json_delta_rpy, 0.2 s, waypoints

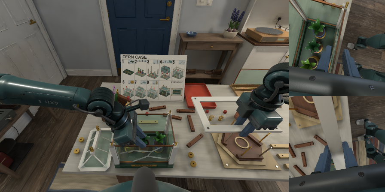R 376 -331 244, -2 0 -100, -100 0 2, 26. L 354 8 213, -1 -48 -88, -100 -1 1, 26. Base. Head 0 42. Camera 113 0 634, 74 0 -67, 0 -100 0

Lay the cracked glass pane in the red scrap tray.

{"right": {"position": {"x": 0.1, "y": 0.4, "z": 1.6}, "rotation": {"roll": 0.0, "pitch": -0.6, "yaw": 0.0}, "grip": 0.16}, "left": {"position": {"x": -1.3, "y": -1.3, "z": -25.9}, "rotation": {"roll": 0.0, "pitch": 0.0, "yaw": 0.1}}, "base": {"forward": -0.1, "left": -0.2, "turn_left": 0.0}, "head": {"pan": 0.1, "tilt": 0.0}}
